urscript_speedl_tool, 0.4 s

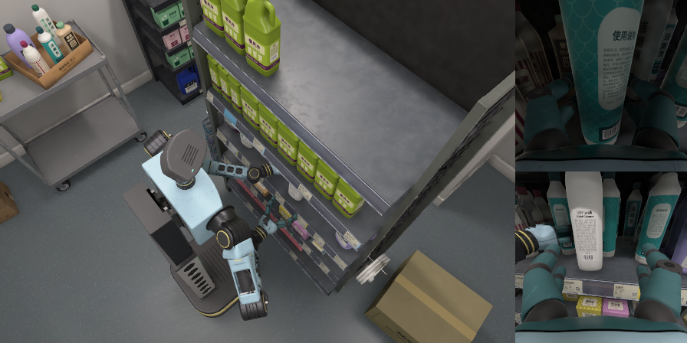R 68 1548 649, 69 0 72, 72 -1 -69, 111, tips 19 -63 131, 19 63 131, -19 63 131, -19 -63 131. L 136 1557 913, 91 0 41, 41 0 -91, 55, tips 19 35 131, 19 -36 131, -19 -36 131, -19 35 131. Base. Camera 1655, -3 88 48, 100 3 0

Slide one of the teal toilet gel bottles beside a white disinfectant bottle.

speedl(in_tool([0.000, 0.000, 0.000, 0.00, 0.00, 0.00]), a=5) # right
rq_move(2) # right
set_thumb([0.000, 0.000, 0.000]) # right
set_index([0.000, 0.000, 0.000]) # right
set_middle([0.000, 0.000, 0.000]) # right
set_ring([0.000, 0.000, 0.000]) # right
speedl(in_tool([0.011, 0.000, 0.000, 0.00, 0.00, 0.00]), a=5) # left
rq_move(165) # left
set_thumb([0.000, -0.005, -0.002]) # left
set_index([0.000, 0.009, -0.005]) # left
set_middle([0.000, 0.007, -0.005]) # left
set_ring([0.000, -0.008, -0.005]) # left
set_base([0.000, 0.000, 0.000])
